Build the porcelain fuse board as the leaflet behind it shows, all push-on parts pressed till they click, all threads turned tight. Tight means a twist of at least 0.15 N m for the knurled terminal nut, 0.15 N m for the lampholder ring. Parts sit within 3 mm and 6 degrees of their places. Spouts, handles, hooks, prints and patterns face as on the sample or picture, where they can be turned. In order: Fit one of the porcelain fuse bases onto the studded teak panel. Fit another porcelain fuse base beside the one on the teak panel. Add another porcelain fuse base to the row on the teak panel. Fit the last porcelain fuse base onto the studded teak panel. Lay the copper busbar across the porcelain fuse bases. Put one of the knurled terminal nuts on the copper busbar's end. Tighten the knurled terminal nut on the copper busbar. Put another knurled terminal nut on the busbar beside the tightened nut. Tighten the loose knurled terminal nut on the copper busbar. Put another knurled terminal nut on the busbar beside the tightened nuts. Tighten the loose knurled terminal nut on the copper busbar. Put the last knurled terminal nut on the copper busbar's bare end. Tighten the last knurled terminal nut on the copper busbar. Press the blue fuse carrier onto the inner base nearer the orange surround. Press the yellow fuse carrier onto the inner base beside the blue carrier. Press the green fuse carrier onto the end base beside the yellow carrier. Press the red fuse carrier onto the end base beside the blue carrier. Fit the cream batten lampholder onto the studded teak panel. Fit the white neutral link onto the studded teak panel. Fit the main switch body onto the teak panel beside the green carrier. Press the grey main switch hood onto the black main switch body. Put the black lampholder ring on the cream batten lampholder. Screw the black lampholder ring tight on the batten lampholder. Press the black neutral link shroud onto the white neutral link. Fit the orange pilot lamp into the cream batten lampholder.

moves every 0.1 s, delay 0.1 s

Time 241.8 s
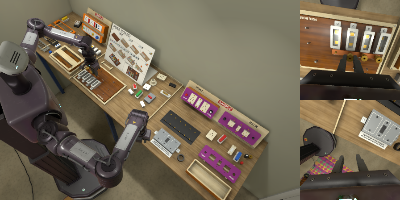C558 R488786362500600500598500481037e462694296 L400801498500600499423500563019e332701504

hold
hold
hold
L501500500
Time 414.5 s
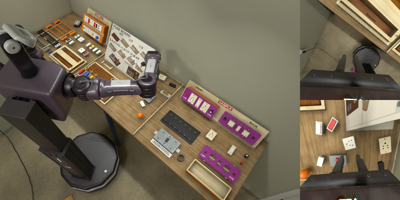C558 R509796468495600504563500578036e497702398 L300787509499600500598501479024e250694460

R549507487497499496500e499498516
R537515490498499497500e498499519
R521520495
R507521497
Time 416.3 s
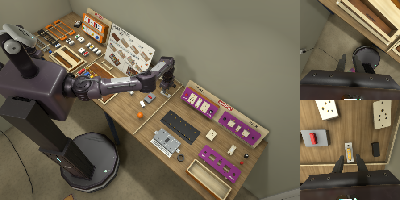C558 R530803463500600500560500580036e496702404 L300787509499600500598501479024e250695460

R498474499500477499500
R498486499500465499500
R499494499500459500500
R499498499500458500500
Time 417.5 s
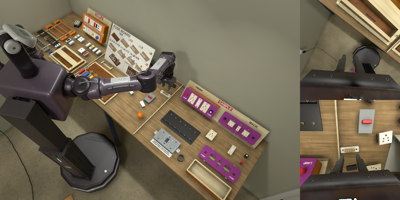C558 R530796463499600500411499546036e496699403 L300787509499600500598501479024e250694460

R498499499500458499500
R498499499500458500500
R499499498500458500500
R499498499500458500500
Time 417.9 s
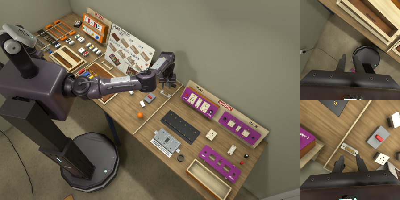C558 R529796463500600500401500484036e496699403 L300787509499600500598501479024e250694460

R499499499500458500500e501503502
R498500499500459500500
R499508498500464500500
R499515500501470500500
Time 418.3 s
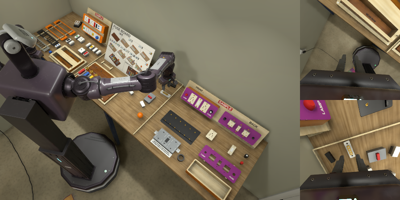C558 R529797463500600500428499431036e496699403 L300787509499600500598501479024e250694460

R499520499500482500500
R499520499500493500500
R499512499
hold
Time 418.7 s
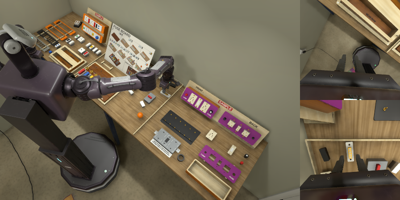C558 R529805463500600499440499420036e496701406 L300787509499600500598501479024e250694460

hold
hold
hold
R500510499
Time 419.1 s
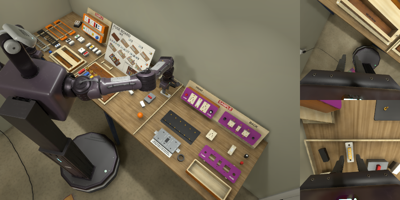C558 R529805463500600500440500420036e496701406 L300787509499600500598501479024e250694460

R500521498
R500524497
R499520499
R499511499
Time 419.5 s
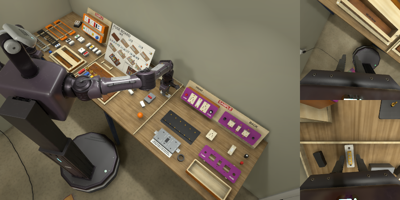C558 R530815463500600499440499420036e495705410 L300787509499600500598501479024e250694460

hold
hold
R499499499500499500464
R499499499
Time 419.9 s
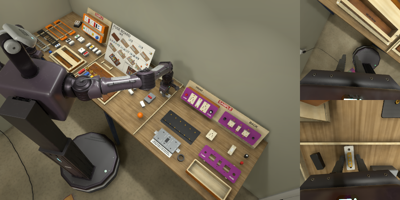C558 R529816463500600500440499420036e495705410 L300787509499600500598501479024e250694460

hold
hold
hold
hold
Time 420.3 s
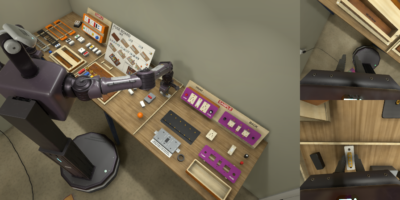C558 R530816463499600499441499419025e495705410 L300787509499600500598501479024e250694460

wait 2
R499488499
R499477499501500499500
R498470500
R497467499500500500500
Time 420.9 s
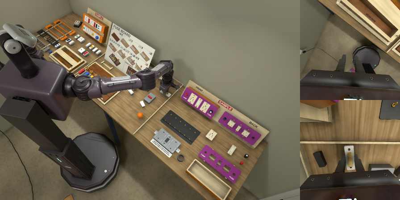C558 R530810463500600500441500420025e496702405 L300787509499600500598501479024e250694460

R486465500
R473466502
R457477505
R445491508499501500500
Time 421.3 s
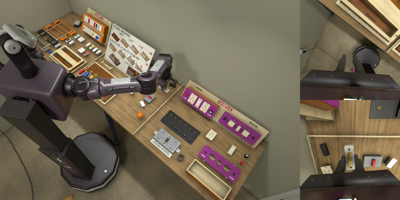C558 R522796464500600500441501420025e497700398 L300787509499600500598501479024e250694460

R441499513e499495508
R442500519500501501500e498494520
R444499524e497494526
R445499525500501500500e495495533
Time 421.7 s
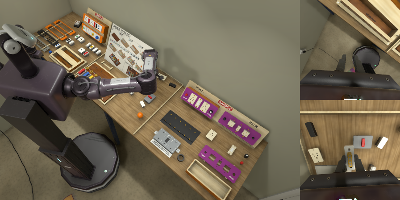C558 R497795471500600500439500420025e496698404 L300787509499600500598501479024e250694461

R446498526500502500500e493494536
R446499526e491495538
R446499526501501500500e487497541
R446499526501501500500e483497543
